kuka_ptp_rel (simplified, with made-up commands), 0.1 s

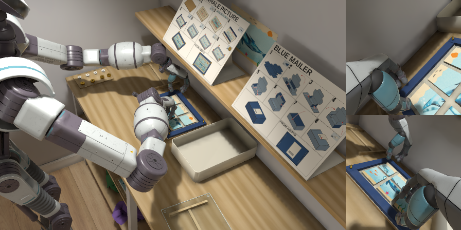R joints 64 38 -78 106 25 -61 60, 670 -33 81, 6 3 -100, 96 29 7, 38, tips 21 29 153, 34 87 155, 9 87 155. L joints 56 24 -41 72 38 -62 9, 848 143 74, -4 0 -100, -94 33 4, 38, tips 21 -29 153, 34 -87 155, 10 -87 154. Torso joints 548. Base. Camera -12 -1177 1342, 39 62 -68, 87 -50 5

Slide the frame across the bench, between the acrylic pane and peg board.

R: PTP_REL {A1 -1.04, A2 -1.59, A3 0.52, A4 -0.01, A5 -2.66, A6 -4.09, A7 3.97}
R: GRIP(37.6)
L: PTP_REL {A1 0.35, A2 -1.27, A3 0.17, A4 -0.86, A5 -3.34, A6 -1.45, A7 4.89}
L: GRIP(37.9)
